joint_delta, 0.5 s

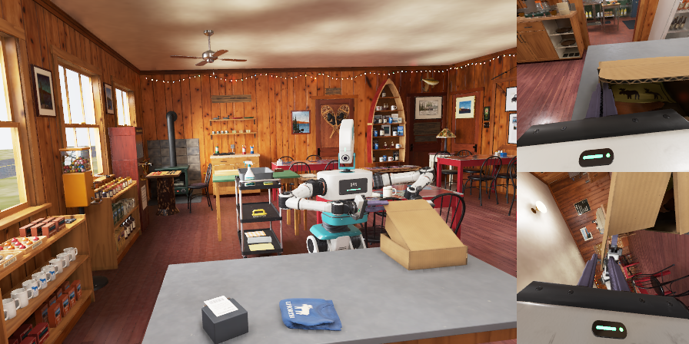R joints 83 57 -87 101 -2 36 25, 505 -40 238, 16 99 0, -48 7 -88, 26. L joints 108 54 -116 122 -155 53 93, 610 191 142, 89 -14 -44, -13 -99 6, 3. Torso joints 251. Base. Camera 1983 -1166 672, -95 28 -13, 29 96 -4

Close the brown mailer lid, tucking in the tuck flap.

R500499500499500500500490 L500499500498504499500501 B500500500
